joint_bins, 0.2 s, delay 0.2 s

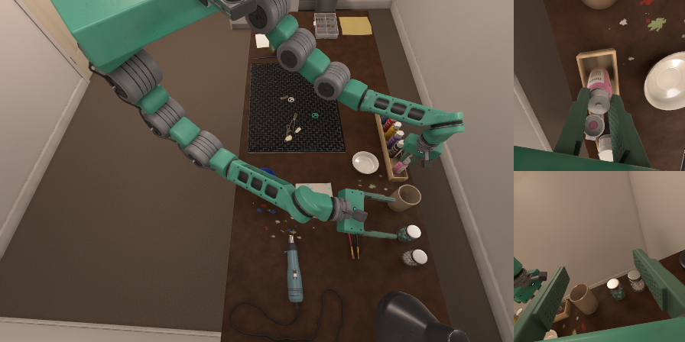R joints -17 15 37 53 -142 45 -50, 706 107 304, 68 71 -17, 69 -70 -17, 86. L joints 20 48 6 44 139 120 -123, 615 456 93, 0 1 -100, -89 -45 -1, 25. Torso joints 396. Base. Camera 645 -264 948, -38 24 -89, 60 80 -4

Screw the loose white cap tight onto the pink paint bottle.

129 141 123 114 116 128 126 211 128 131 125 127 128 127 169 0 128 128 128 128
